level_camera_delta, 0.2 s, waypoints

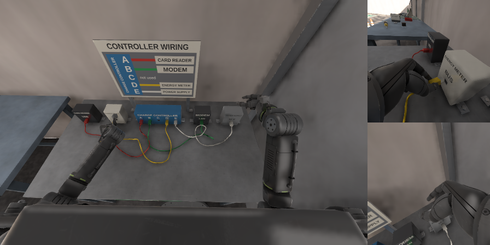R 244 399 392, -60 53 60, 70 0 71, 18, tips 13 18 105, 12 61 105, 5 36 62, -9 34 55, -18 32 50. L -397 615 412, 1 70 72, 100 -5 4, 4, tips 20 -28 104, 13 -50 105, 6 -38 53, -9 -36 47, -18 -35 42. Base. Camera 664, 0 82 57, 100 0 0

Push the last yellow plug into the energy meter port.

R500500500500500500499t500500500i500500500m500500500r500500500l501500499 L500500500500500500496t495478491i505525488m500500500r500500500l500500500 B500500500
